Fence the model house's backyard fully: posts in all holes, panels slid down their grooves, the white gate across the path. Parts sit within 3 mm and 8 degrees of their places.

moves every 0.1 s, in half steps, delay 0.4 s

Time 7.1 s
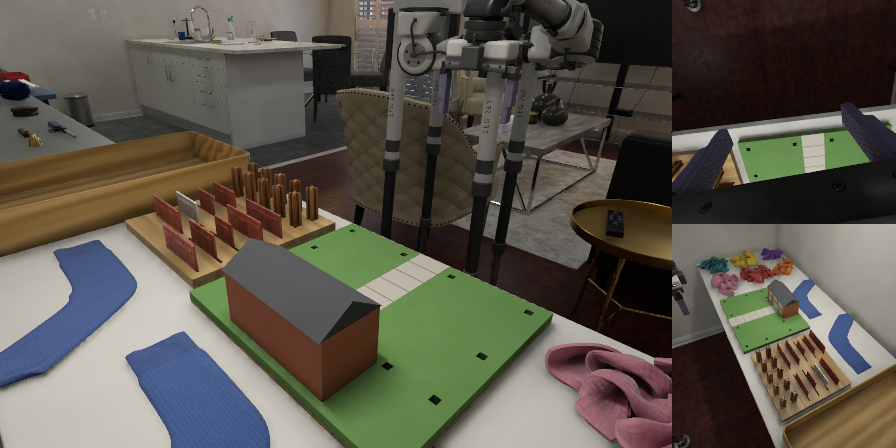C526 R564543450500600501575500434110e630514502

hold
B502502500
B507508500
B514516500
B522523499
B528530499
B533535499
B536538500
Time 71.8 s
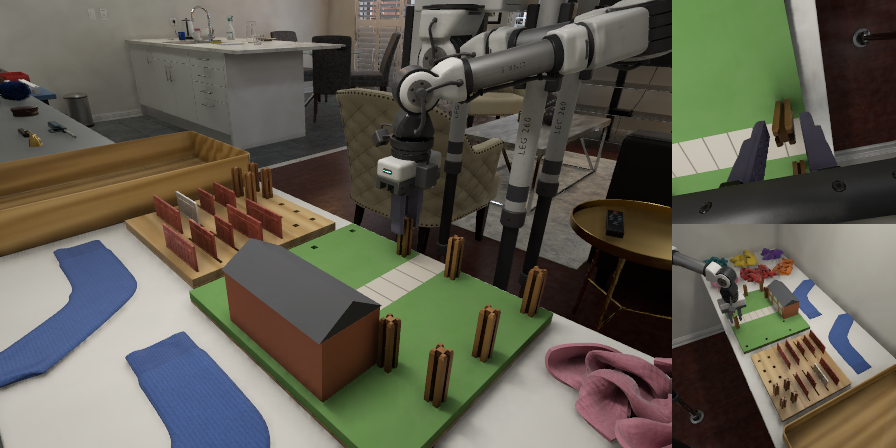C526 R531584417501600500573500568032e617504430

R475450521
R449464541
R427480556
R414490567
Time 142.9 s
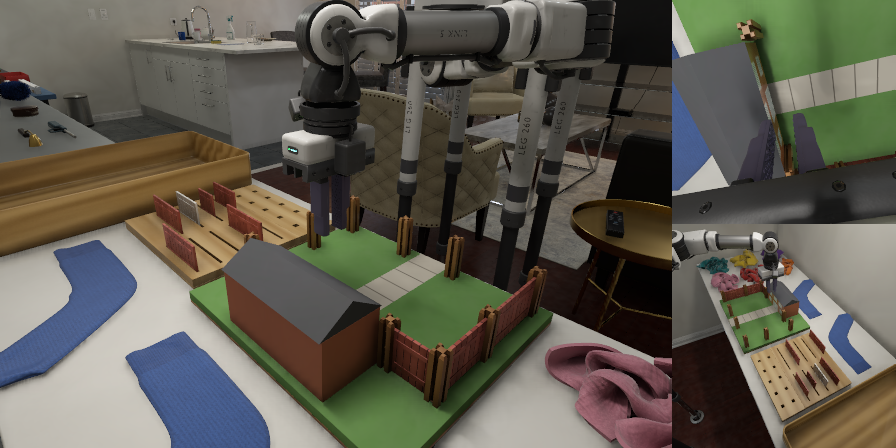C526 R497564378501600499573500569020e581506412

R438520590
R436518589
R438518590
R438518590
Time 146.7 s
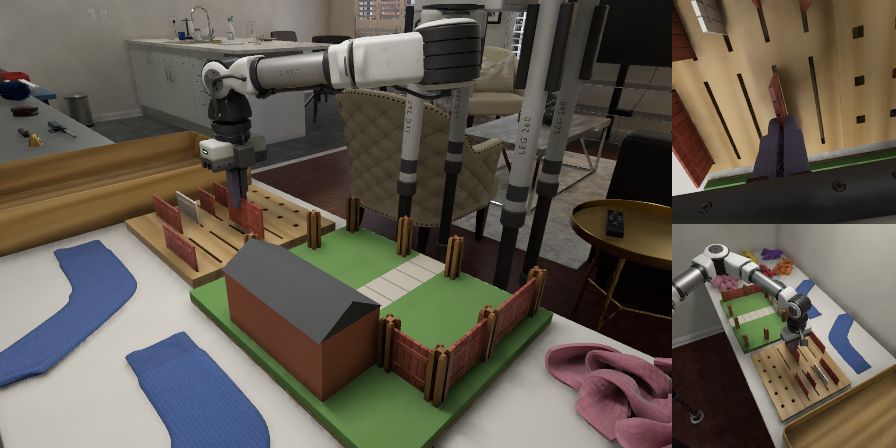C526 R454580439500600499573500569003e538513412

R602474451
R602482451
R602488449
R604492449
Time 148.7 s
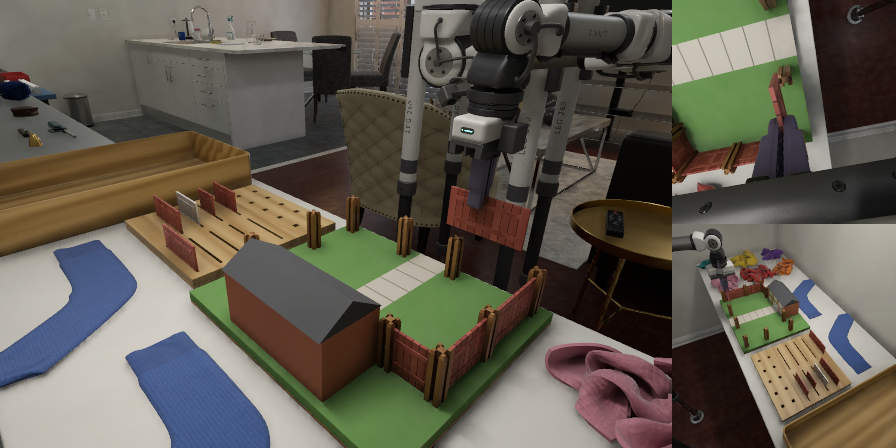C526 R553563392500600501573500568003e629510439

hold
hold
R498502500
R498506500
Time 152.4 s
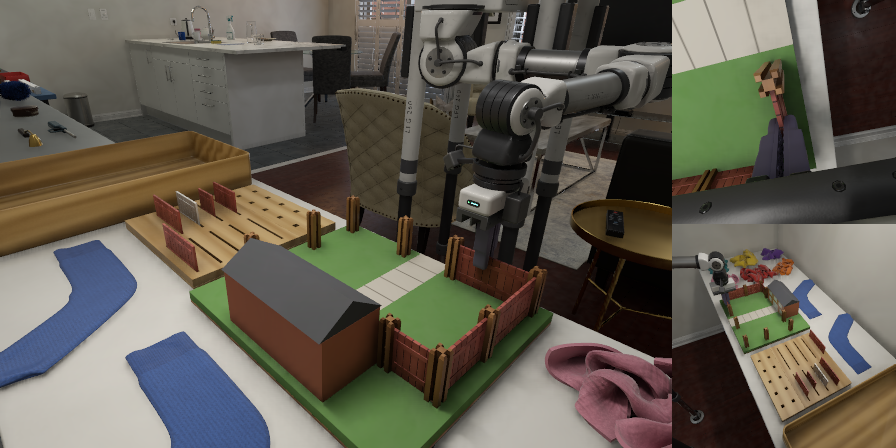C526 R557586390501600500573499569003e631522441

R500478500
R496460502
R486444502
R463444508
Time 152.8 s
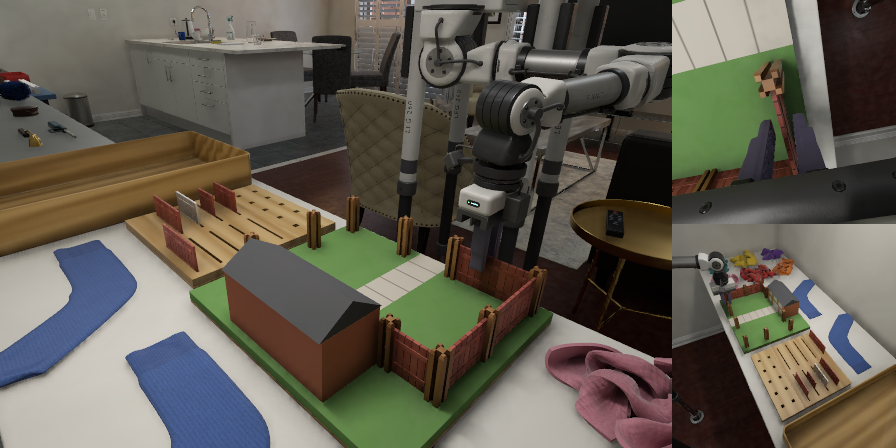C526 R557586390501600500573499569020e631522441

R430456516
R403474521
R388490526
R386500525
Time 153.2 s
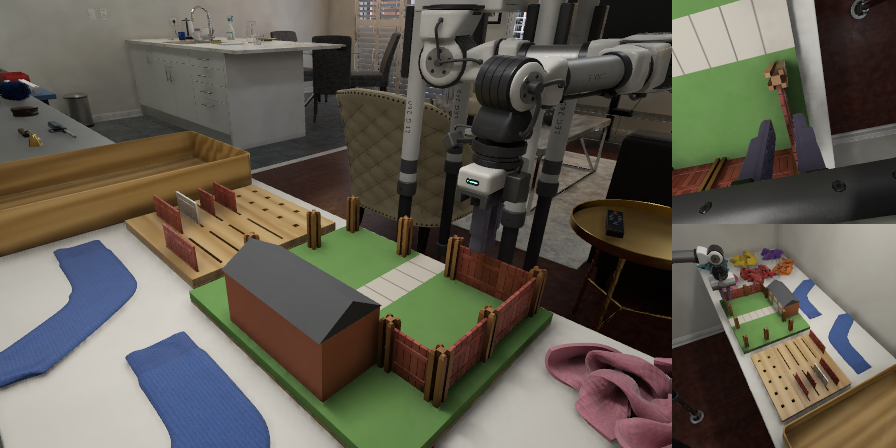C526 R555577391501600500573499569020e630518440

R386504525
R386504525
R386504525
R386504525
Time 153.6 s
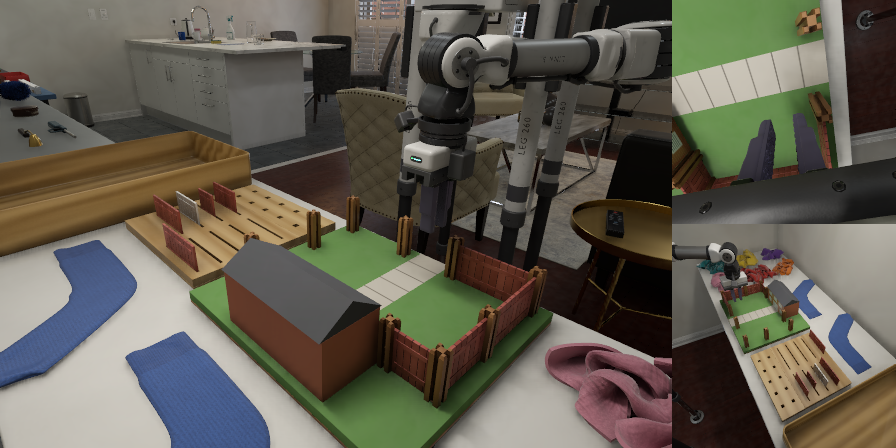C526 R534572395501600500573499569020e620514430

R387506523e398508458
R386506525
R386504525
R386504525
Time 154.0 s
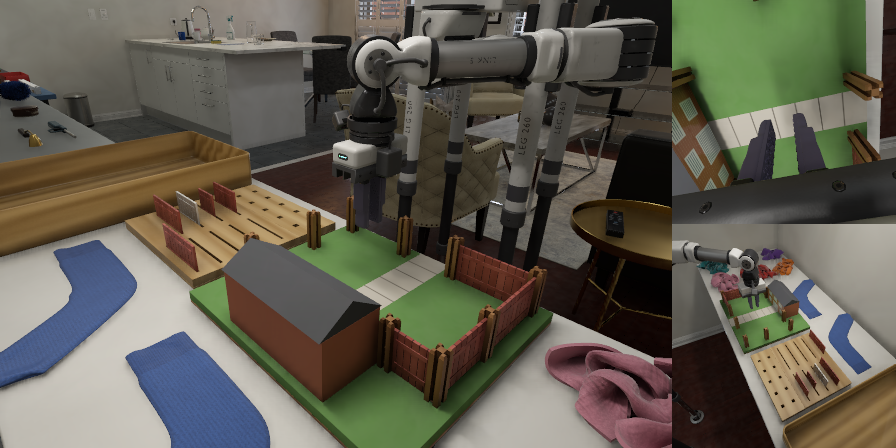C526 R510573400501600500573499569020e601513418

R386504525
R386504525
R387504523
R389506524
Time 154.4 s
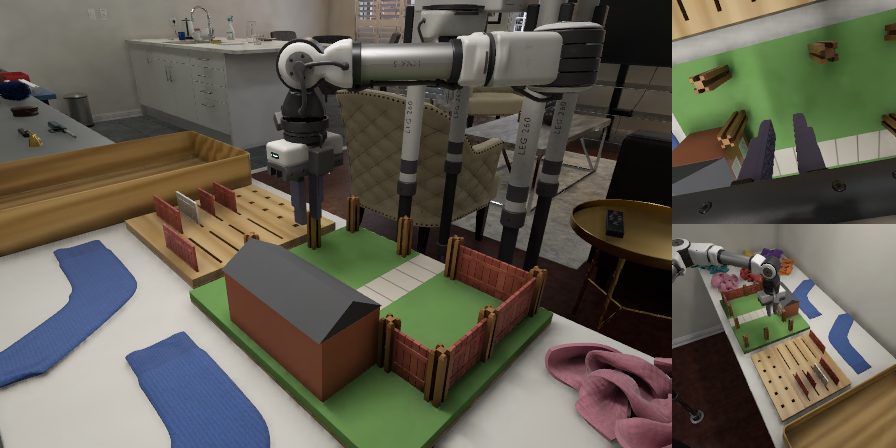C526 R487574405501600500573499569020e579514410

R386506525
R388504526
R391504524
R401508519
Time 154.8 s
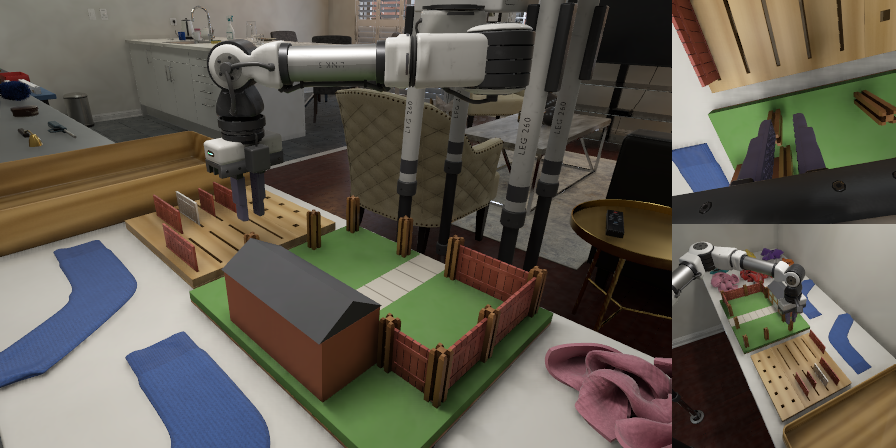C526 R463575410501600500573499569020e555514409

R420516515
R442520512
R469522507
R488518503
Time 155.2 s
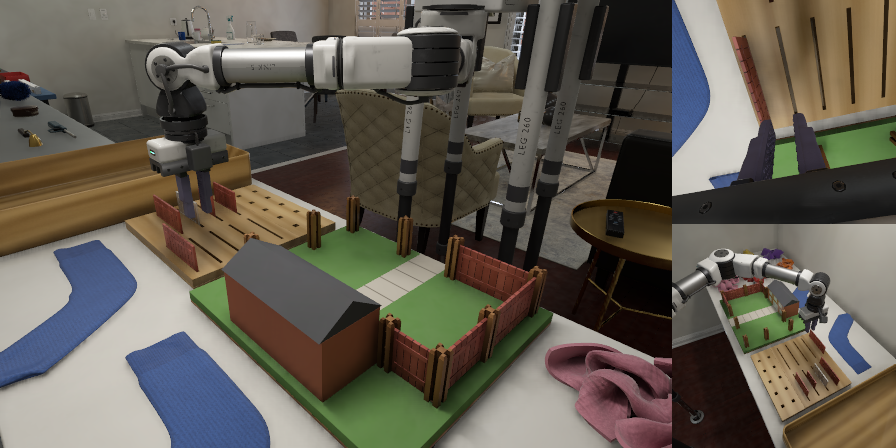C526 R440576415501600500573499569020e532515413

hold
hold
R500500498
hold
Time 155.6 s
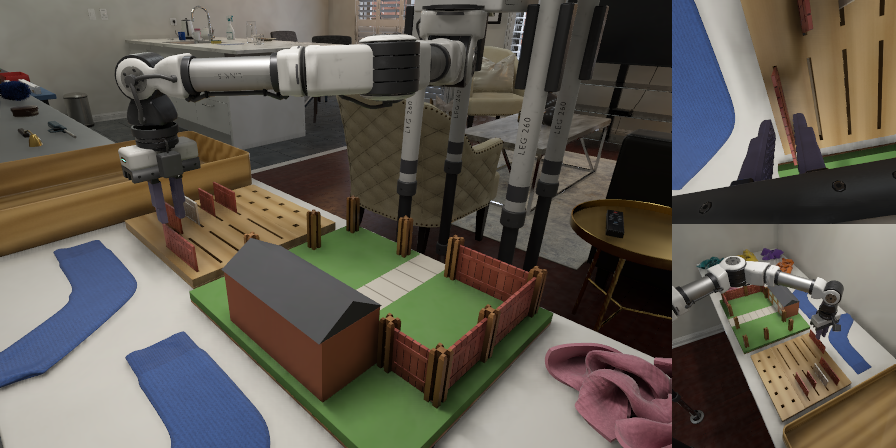C526 R429580418501600500573499569020e519518419

R500504498
R500514498
R500528498
R500538500
R500538502
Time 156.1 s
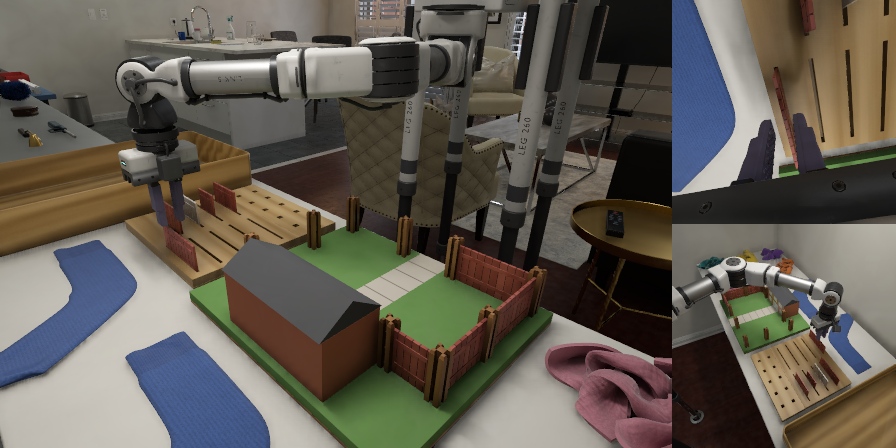C526 R429581417500600500573500569020e519518419

R500528502
R500516500
R500508498
hold
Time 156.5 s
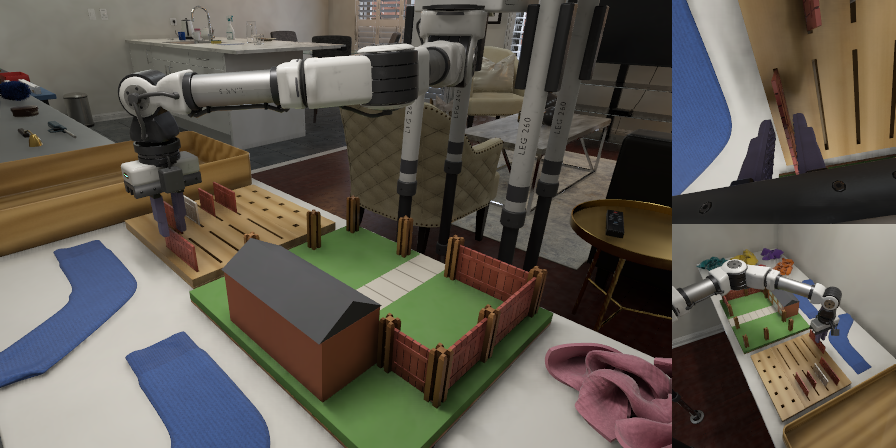C526 R429587417501600500573500569020e519521419

hold
R500500502500500500480
hold
R500500500
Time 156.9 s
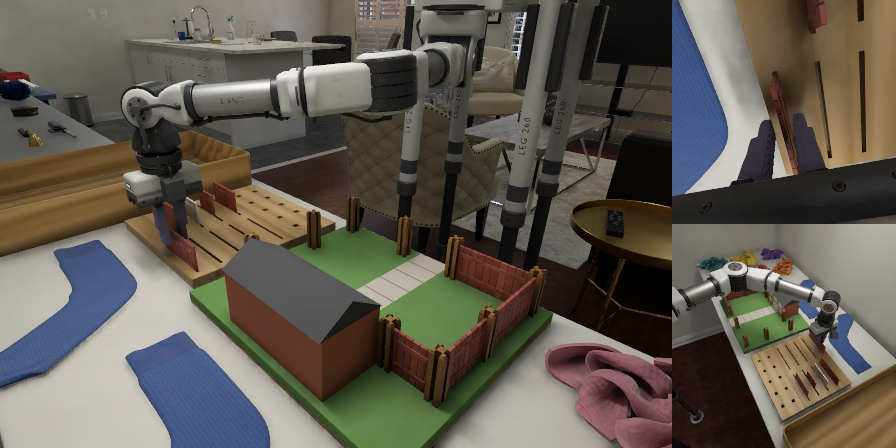C526 R429590417500600500573500569020e518523419

hold
hold
hold
R500494500
R500478500
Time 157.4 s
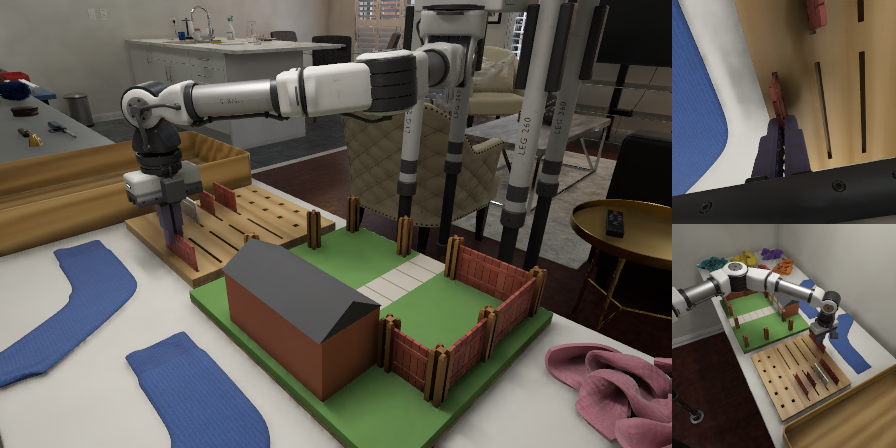C526 R429590417500600500573500569003e518523419

R504456500
R512428501
R530412503
R557416509e559462476
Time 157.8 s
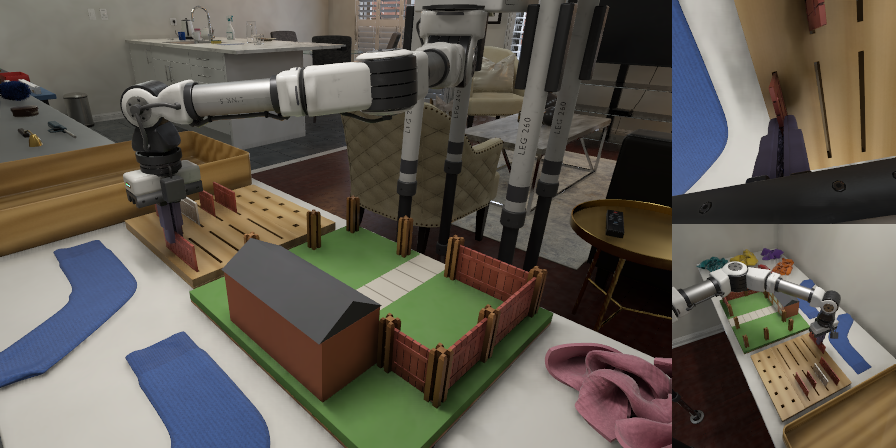C526 R429589417501600500573500569003e518523419

R583430513
R599448515
R607464518
R613476519
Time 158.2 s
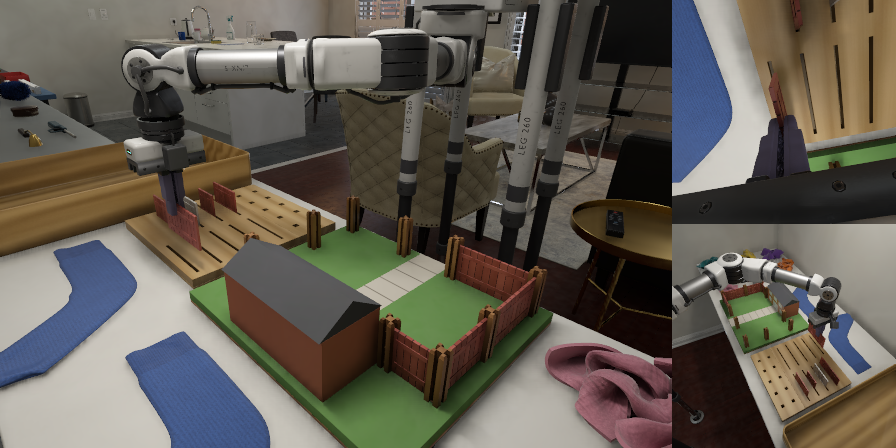C526 R433574418500600499573500569003e522516418

R615484519
R615490519
R615494519
R615498519
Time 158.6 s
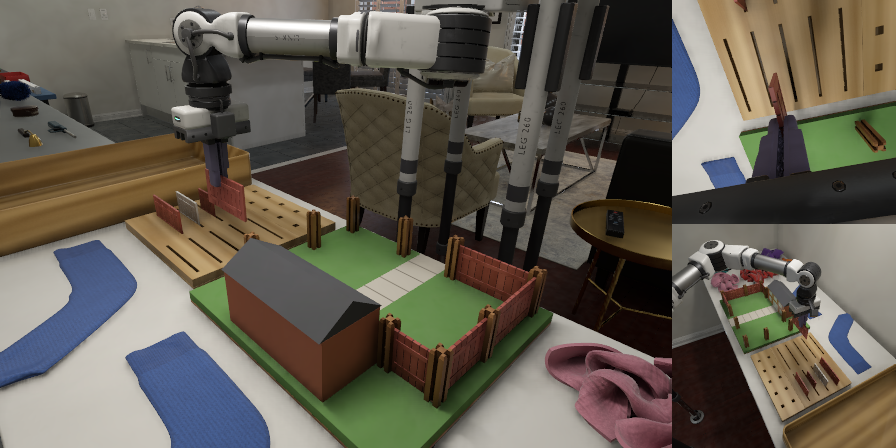C526 R454564421500600499573501569003e541510412

R615498519
R615498519
R613500519
R609500518
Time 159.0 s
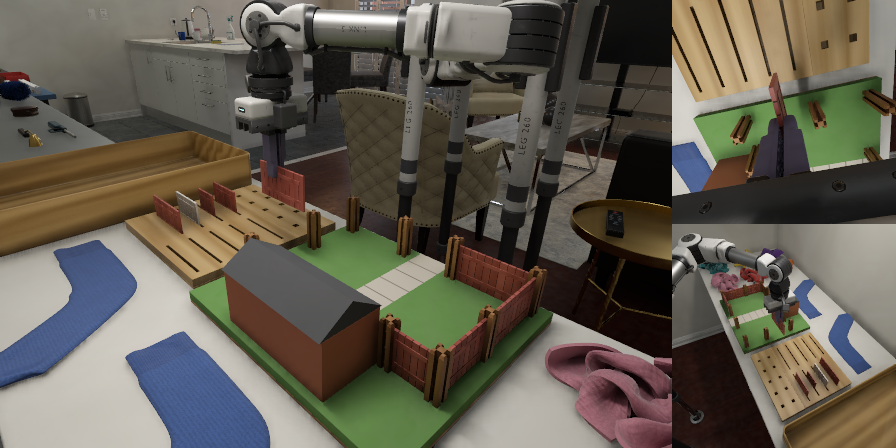C526 R477562425500600499573501569003e563508409

R599504515
R581510513
R559518511
R532520506
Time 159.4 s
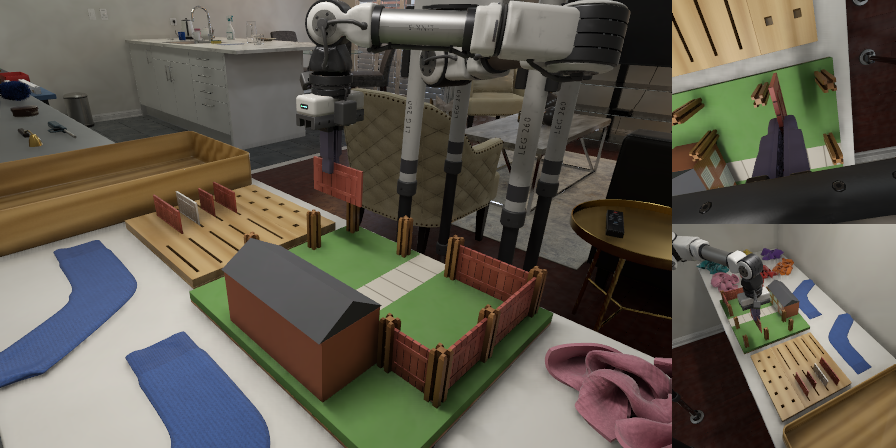C526 R501562429500600499573500569003e587508413

R514518502
hold
hold
hold
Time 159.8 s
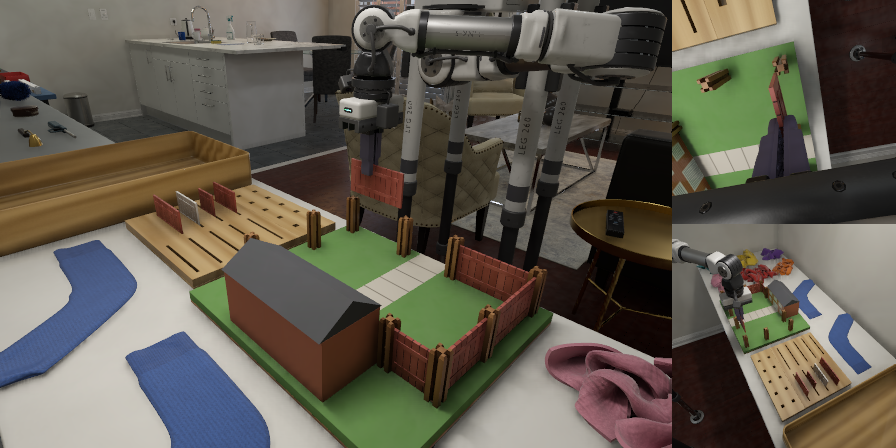C526 R516564432500600500573500569003e604510420

R498502500
R498506500
R500508502
R500510502
R500510500
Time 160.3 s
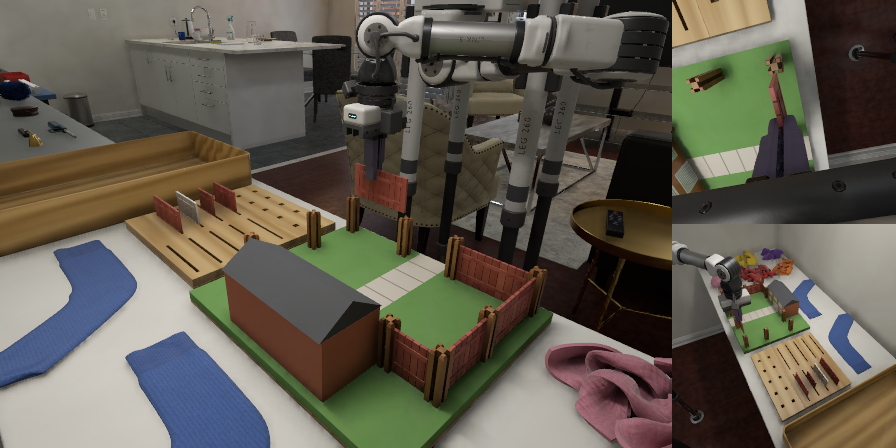C526 R517566432501600500573500569003e606511421

R500510500e500516498
R500510500e500514498
R500510500
R500508500
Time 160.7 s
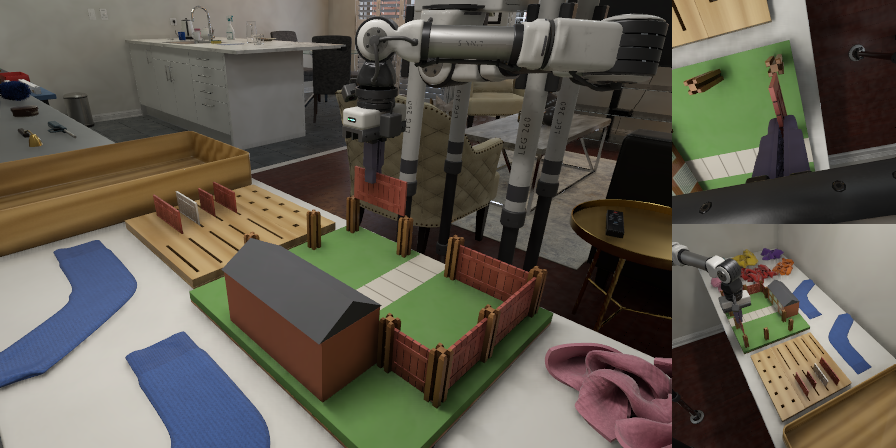C526 R517568432501600500573499569003e606512421

R500506500
hold
hold
R500512500
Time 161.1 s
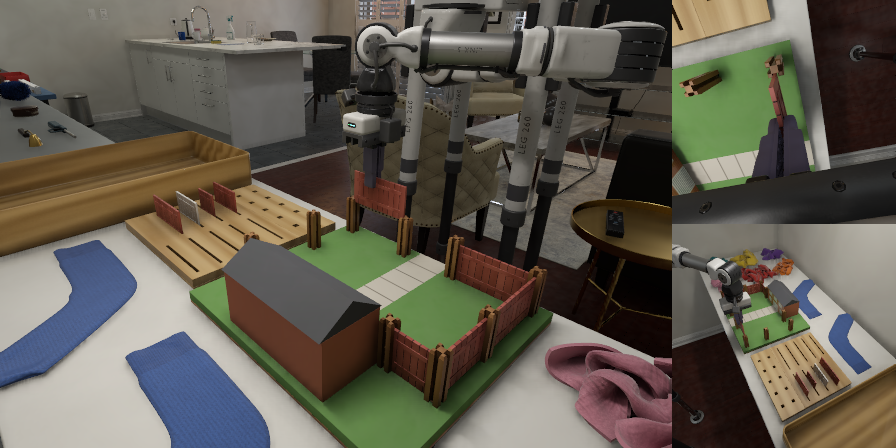C526 R517570432501600500573500569003e606514420

R500528500
R500542500
R500548500
R500550500
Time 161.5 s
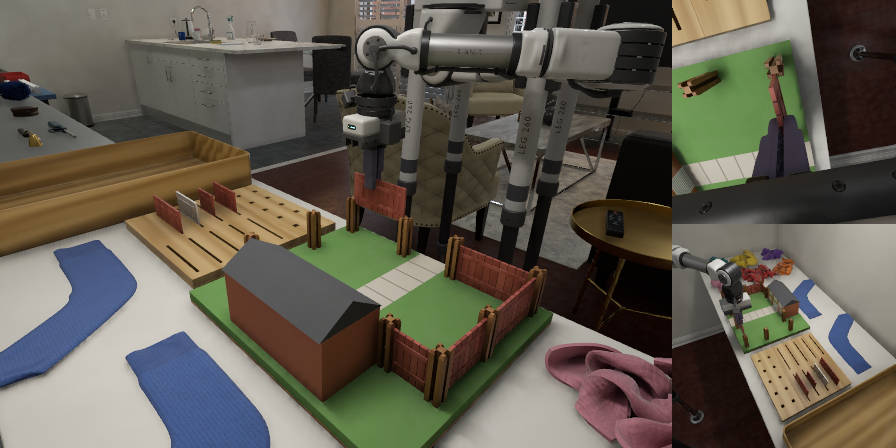C526 R517570432501600500573500569003e606514420

R500548500
R500536500
R500522500
R500510500
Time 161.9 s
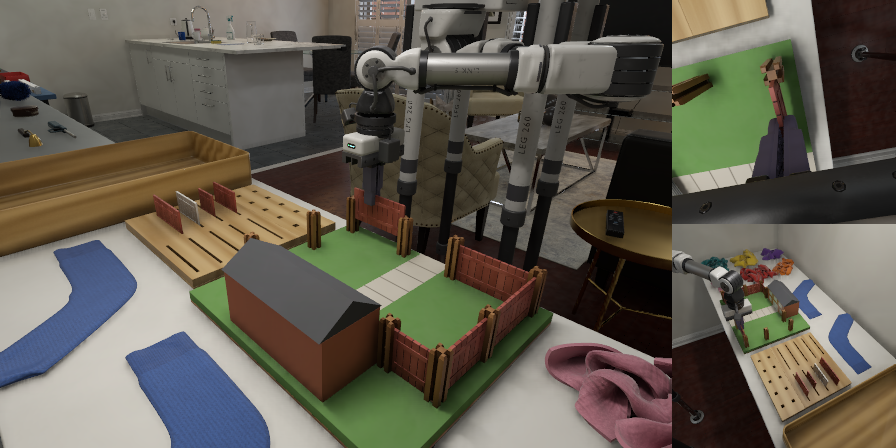C526 R517578432501600500573499569003e606518420

hold
hold
R500500500
hold
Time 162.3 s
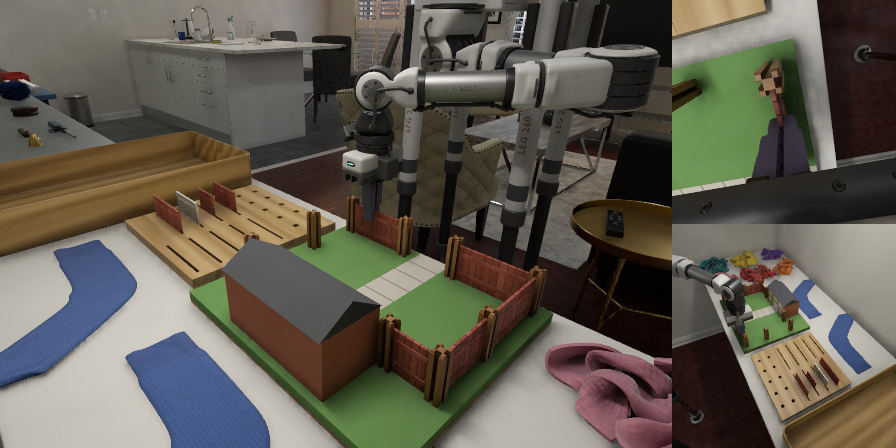C526 R517586432501600500573499569003e606522420

hold
hold
R500500500500500500517
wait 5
R500494500
R500480500
R496464502
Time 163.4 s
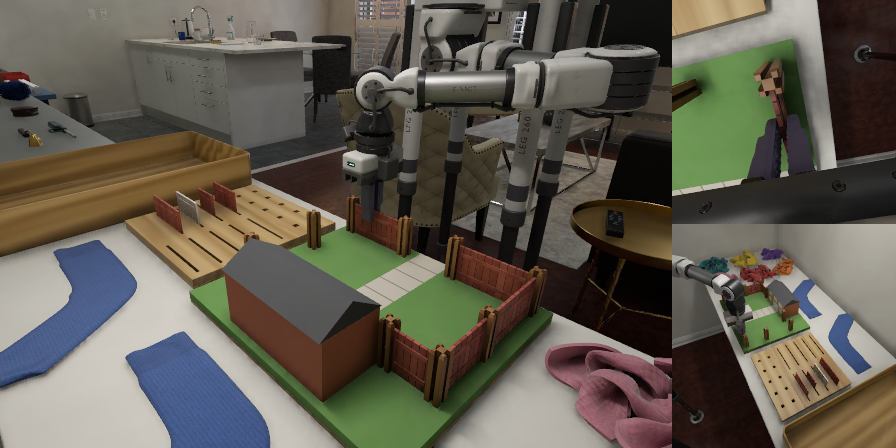C526 R517586432501600500573500569015e606522420

R485452506
R466452514
R435468525
R410484534
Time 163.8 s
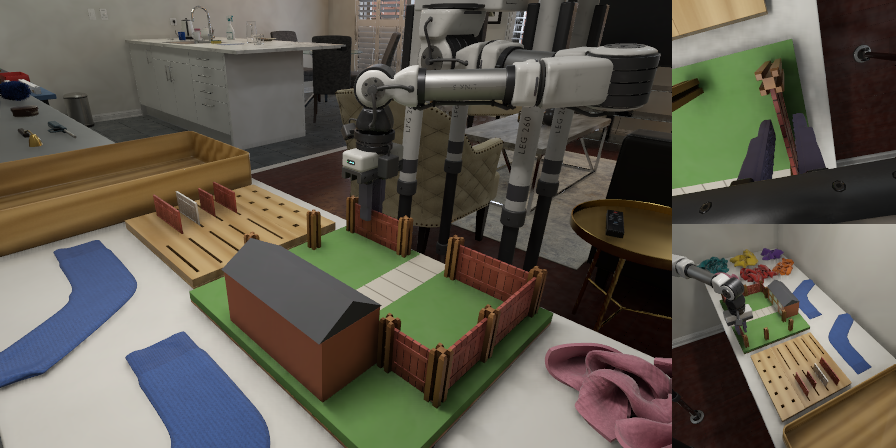C526 R517584432501600500573500569020e606521420

R395496540
R391500542
R391502542
R393502542e375504488
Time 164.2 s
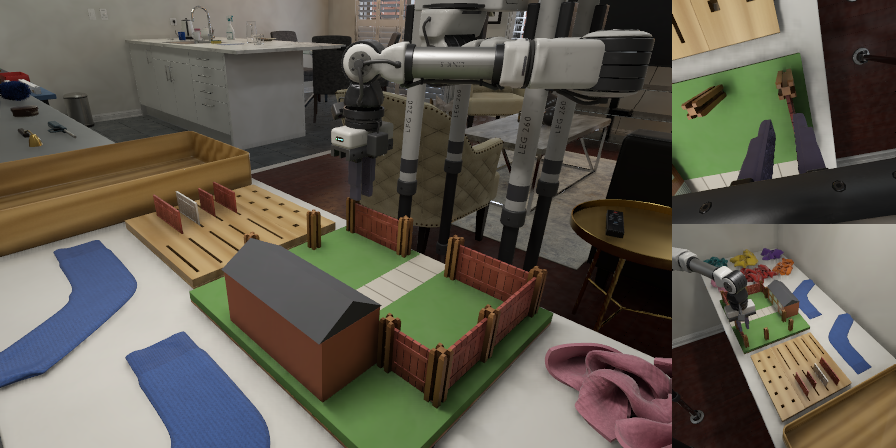C526 R510575435501600500573500569020e597516416

R393504542e375506498
R393504542e379508506
R391502542
R391502542
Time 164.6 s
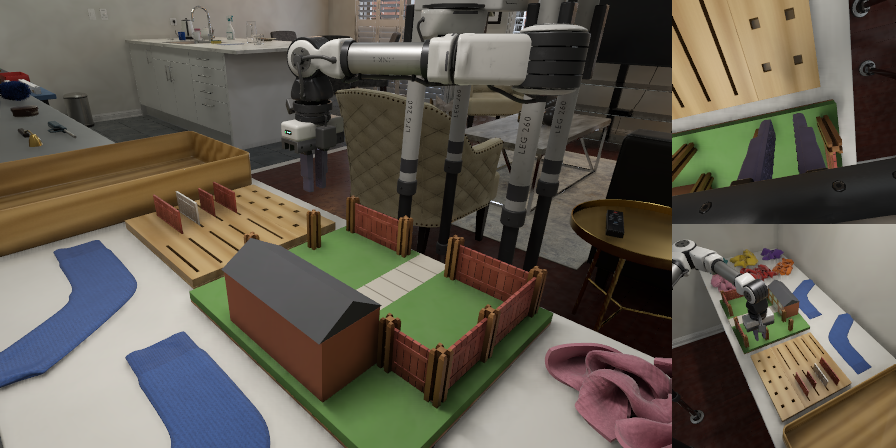C526 R487575443501600500573499569020e570514409

R391504540
R393504540
R397504539
R405506536
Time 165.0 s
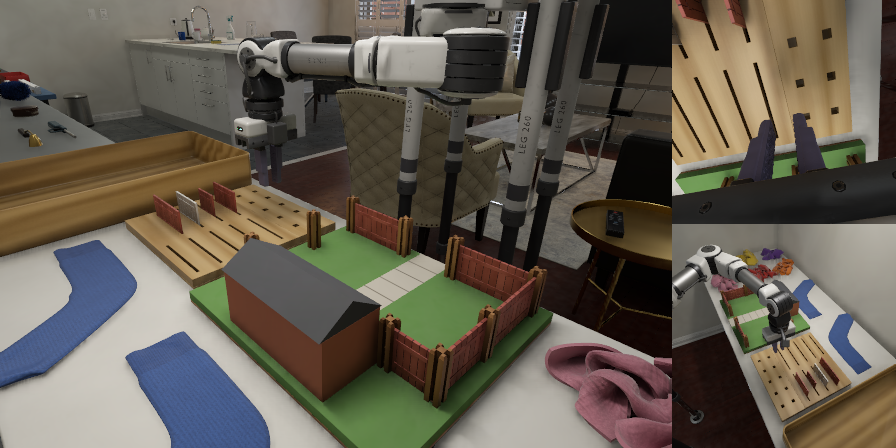C526 R464576452501600500573499569020e544515410

R422514527
R443520520
R469522511
R488518503
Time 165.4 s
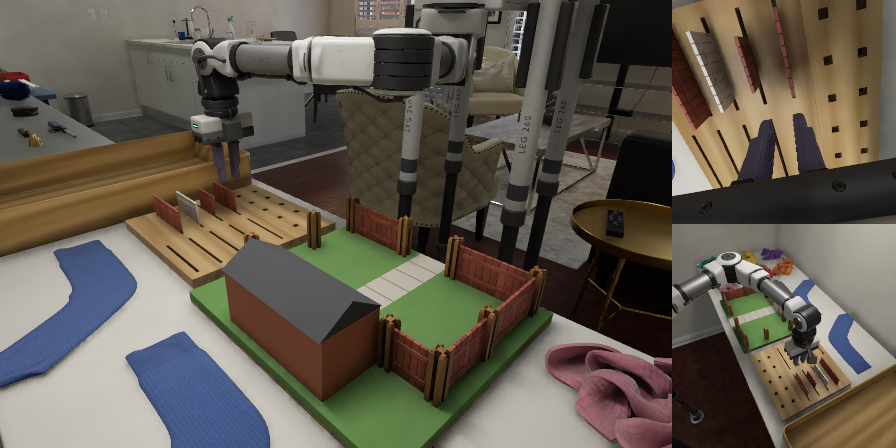C526 R442576460501600500573499569020e521516418

hold
hold
R500500500
hold
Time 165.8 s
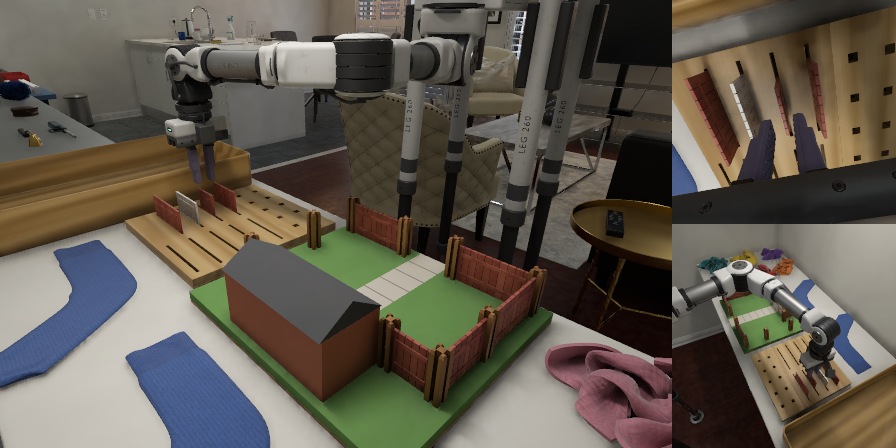C526 R430580465501600499573500569020e509518425

R500504500
R500516500
R500528500
R500536500
R500536500
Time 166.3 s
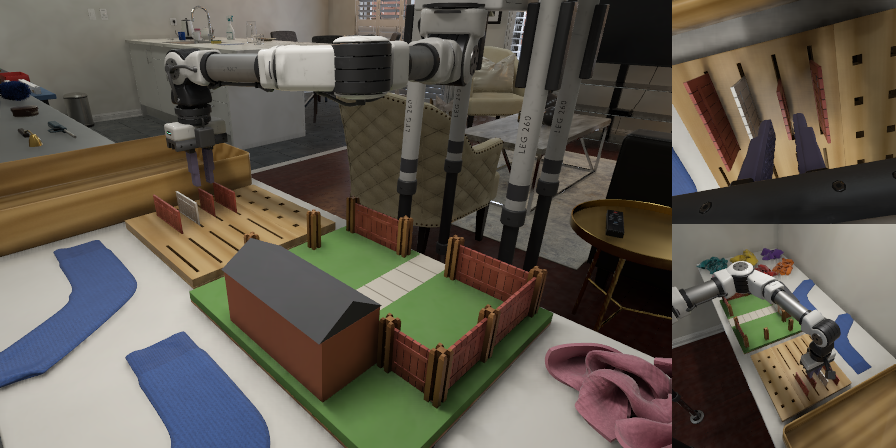C526 R429581465500600499573500569020e509518425

R500528500
R500518500
hold
hold
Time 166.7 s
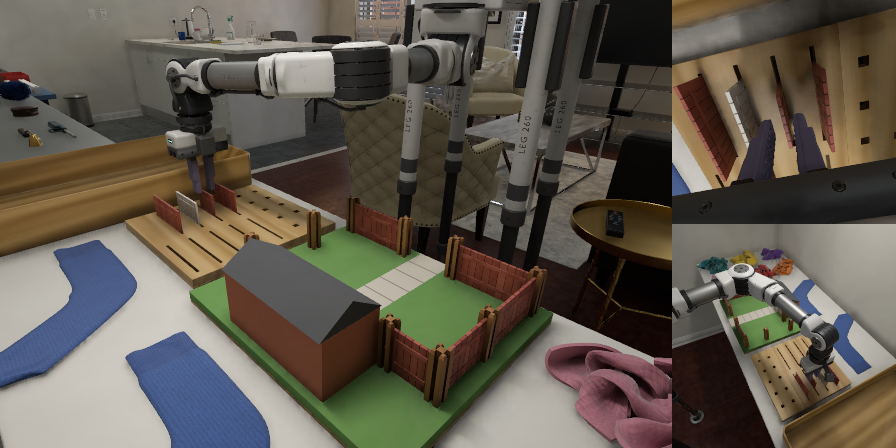C526 R429586465500600499573500569020e509521425

R500500500500500500480
hold
hold
hold
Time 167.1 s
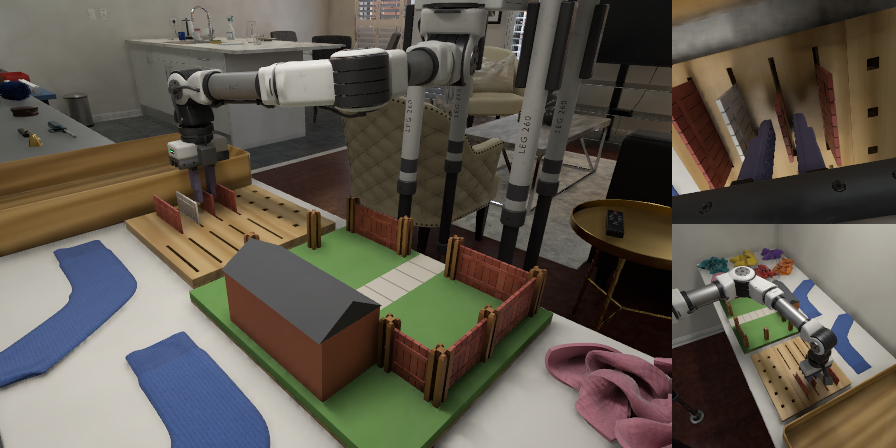C526 R429590465500600499573500569020e509523425

hold
hold
R500498500
R500486500
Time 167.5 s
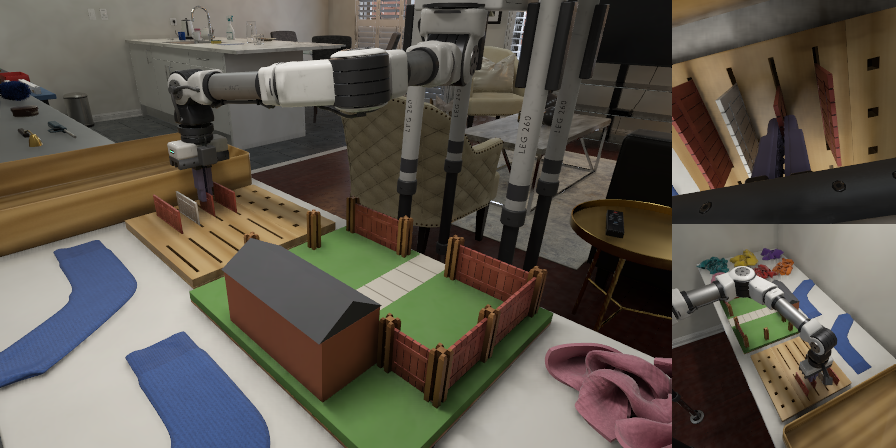C526 R429590465500600499573500569003e509523425

R502468500
R507444489
R515426476
R530426451e545470473
R545440427
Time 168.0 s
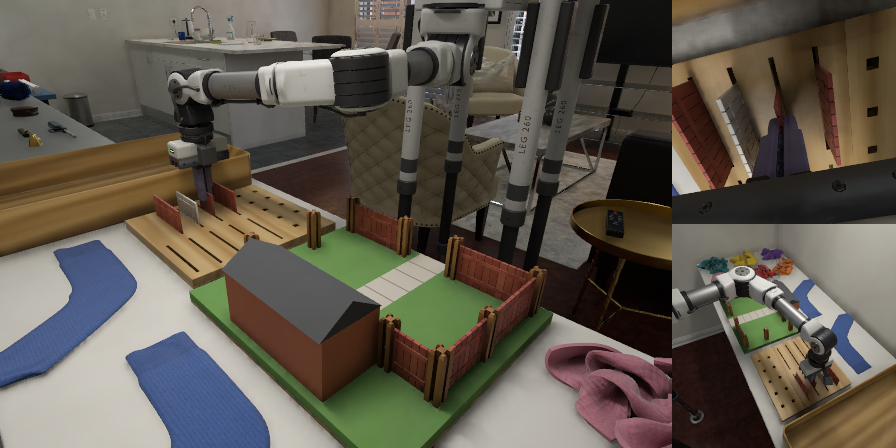C526 R429589465500600499573500569003e509522425

R555458410
R559470402
R561478402
R560482400
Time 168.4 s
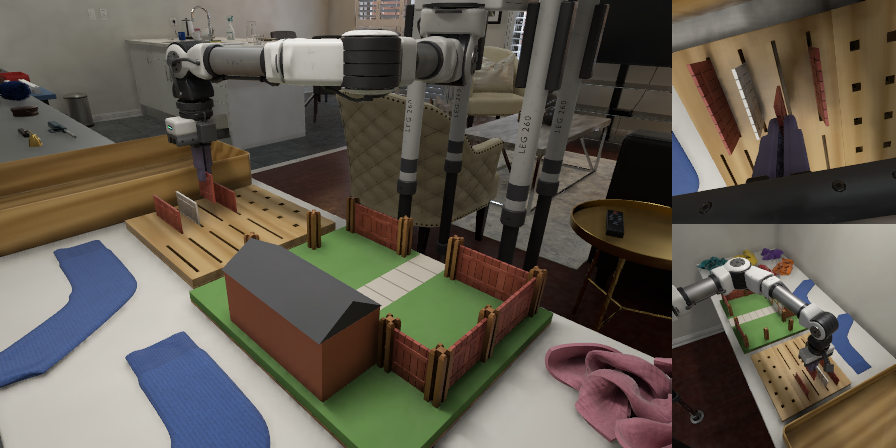C526 R432576460500600499573501568003e514516422

R560484400
R559484402
R561484402
R560486400
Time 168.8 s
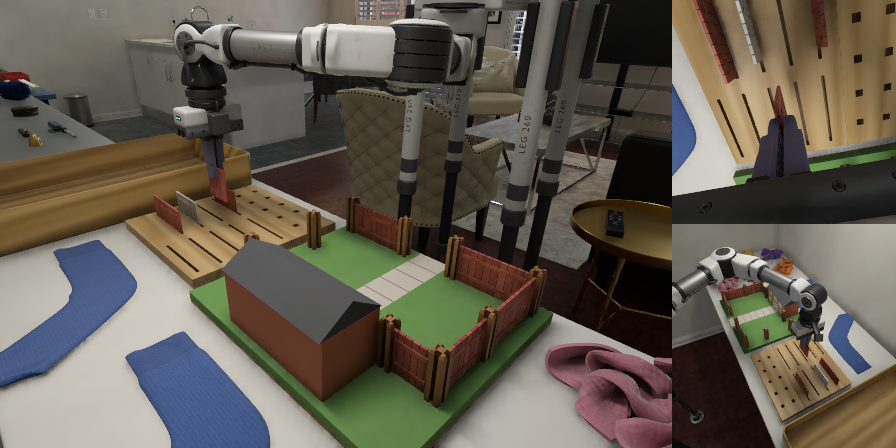C526 R445569440500600500573500569003e531513414

R559486402
R555488408
R547494421
R539504436
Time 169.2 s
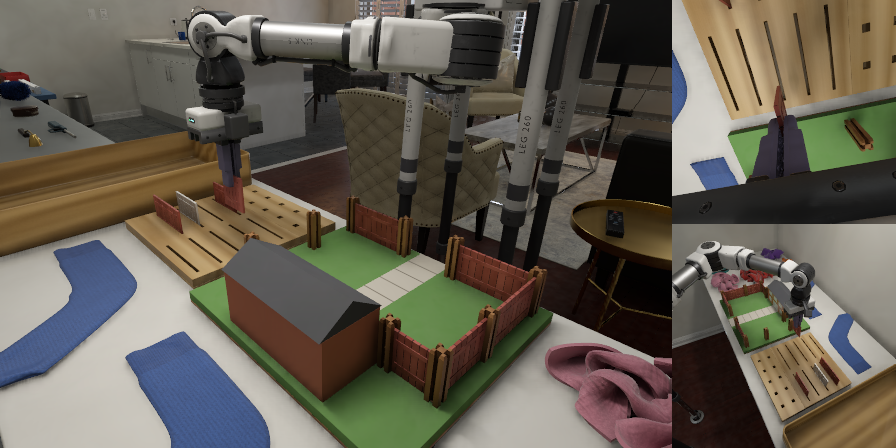C526 R457565420500600500573500568003e547511410

R525514459
R512518479
R503514494
R500506498500498500500e500508500
